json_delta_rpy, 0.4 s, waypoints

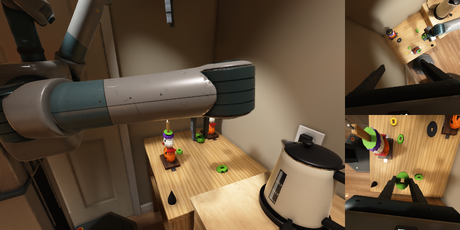R 610 -122 204, 1 2 -100, 99 -12 1, 46. L 612 179 713, 6 -3 -100, -48 -88 0, 128. Base. Camera 253 -659 577, 36 85 -38, 92 -40 -3

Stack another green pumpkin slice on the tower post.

{"right": {"position": {"x": -90.1, "y": 116.0, "z": 84.5}, "rotation": {"roll": -1.2, "pitch": 0.1, "yaw": 2.3}, "grip": 0.32}, "left": {"position": {"x": 0.0, "y": 1.0, "z": 0.0}}, "base": {"forward": -0.2, "left": 0.0, "turn_left": 0.0}}
